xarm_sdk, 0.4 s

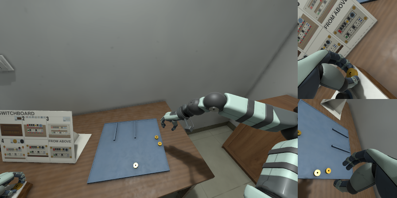R 445 -214 971, -1 0 -100, 70 71 0, 35, tips 13 15 104, 20 63 105, 5 63 105, -9 34 56. L 410 505 843, 0 0 -100, -97 25 0, 18, tips 15 -25 104, 19 -56 104, 5 -56 105, -9 -34 53. Base. Camera 136 -21 1410, 78 -21 -58, -26 -97 0
right.set_servo_cartesian([445.1, -214.1, 970.6, -179.9, -0.4, 135.4])
right.set_gripper_position(373)
right.move_thumb(12.8, 15.4, 104.1)
right.move_index(19.6, 63.5, 105.1)
right.move_middle(4.9, 63.3, 105.4)
right.move_ring(-8.5, 33.6, 55.9)
left.set_servo_cartesian([409.6, 505.1, 842.6, -179.8, -0.2, -104.6])
left.set_gripper_position(189)
left.move_thumb(15.4, -25.3, 103.6)
left.move_index(19.2, -55.9, 104.0)
left.move_middle(5.4, -55.7, 104.7)
left.move_ring(-8.8, -34.2, 52.8)
base.move(0.0, 0.0, 0.0)

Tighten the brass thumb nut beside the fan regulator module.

right.set_servo_cartesian([446.5, -214.2, 969.9, -179.9, -0.5, 135.4])
right.set_gripper_position(374)
right.move_thumb(12.9, 15.3, 104.1)
right.move_index(19.5, 62.8, 105.5)
right.move_middle(4.9, 63.2, 105.6)
right.move_ring(-8.5, 33.6, 55.2)
left.set_servo_cartesian([410.5, 506.9, 844.3, -179.6, -0.2, -138.2])
left.set_gripper_position(223)
left.move_thumb(14.6, -23.7, 103.8)
left.move_index(19.2, -57.5, 104.4)
left.move_middle(5.4, -56.4, 104.5)
left.move_ring(-8.8, -34.2, 54.0)
base.move(0.1, -0.1, 0.0)
